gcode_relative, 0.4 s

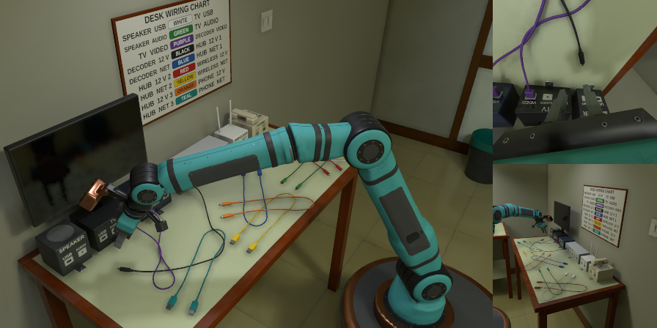R 987 7 97, 43 -12 -89, 27 96 0, 32. Base. Camera 723 928 915, -8 -84 -54, -100 9 0

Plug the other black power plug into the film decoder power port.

G91 G1 X0.6 Y8.8 Z-16.6 A0.7 B2.2 C6.7 S31.8
